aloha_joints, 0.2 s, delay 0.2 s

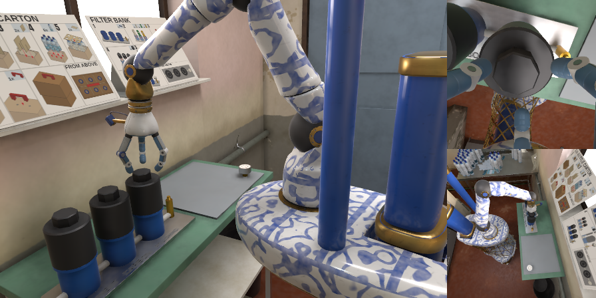R joints -42 18 -17 108 7 49 116, 449 211 224, 8 4 -100, -6 -100 -4, 65, tips 0 -40 147, 35 20 147, -35 21 146. Torso joints 564. Base. Camera -276 679 541, 64 -70 -32, -75 -66 -5
[-0.741, 0.319, -0.290, 1.891, 0.119, 0.858, 2.025, 0.45, 0.000, -0.040, 0.147, 0.035, 0.020, 0.147, -0.035, 0.021, 0.146, 0.564, 0.000, 0.000, 0.000]

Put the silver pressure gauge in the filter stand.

[-0.690, 0.112, -0.318, 2.202, 0.088, 0.472, 1.882, 0.45, 0.000, -0.040, 0.147, 0.035, 0.020, 0.147, -0.035, 0.020, 0.146, 0.564, 0.000, 0.000, 0.000]
